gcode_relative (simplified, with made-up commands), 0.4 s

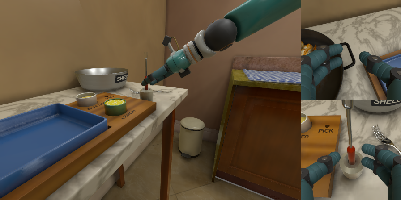R 484 -382 981, 79 27 -56, 32 -95 0, 32, tips 0 -25 146, 12 24 147, -12 24 147. L 480 214 1120, 76 -10 -64, -12 -99 1, 25, tips 0 22 146, 12 -21 147, -12 -21 147. Base. Head -46 20. Camera 172 -67 1074, 65 -67 -34, -72 -70 0

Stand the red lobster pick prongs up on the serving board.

T1 G91 G1 X4.4 Y2.0 Z-5.4 A0.2 B0.2 C-0.4 S31.8
T2 G91 G1 X0.0 Y0.0 Z0.0 A0.0 B0.0 C0.0 S25.6
